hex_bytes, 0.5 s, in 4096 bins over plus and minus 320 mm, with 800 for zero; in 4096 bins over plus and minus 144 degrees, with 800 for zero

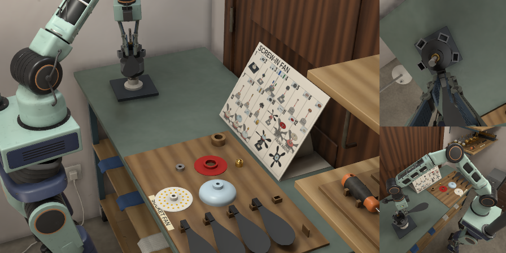R -222 921 1938, 1 100 0, 100 -1 9, 15. Base. Camera 1122, 0 54 84, 100 1 0

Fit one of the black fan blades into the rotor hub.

7FF7FF808800800800FFE800800800
